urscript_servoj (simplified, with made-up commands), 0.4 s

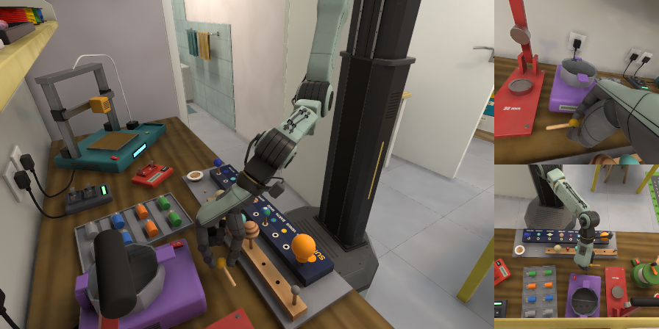R joints -43 24 72 -28 -63 74, 627 412 56, 12 31 -94, 94 -34 1, 8, tips 20 35 149, 21 72 151, 8 53 83, -14 49 74. Torso joints 694. Camera 711 796 520, -32 -80 -51, -92 38 -2
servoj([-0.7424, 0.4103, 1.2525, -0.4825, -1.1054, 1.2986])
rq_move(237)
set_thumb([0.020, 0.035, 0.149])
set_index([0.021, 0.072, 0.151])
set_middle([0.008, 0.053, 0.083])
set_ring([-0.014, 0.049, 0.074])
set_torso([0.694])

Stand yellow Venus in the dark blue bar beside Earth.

servoj([-0.8280, 0.3977, 1.3542, -0.6630, -1.2307, 1.1893])
rq_move(255)
set_thumb([0.020, 0.042, 0.148])
set_index([0.022, 0.065, 0.149])
set_middle([0.008, 0.053, 0.082])
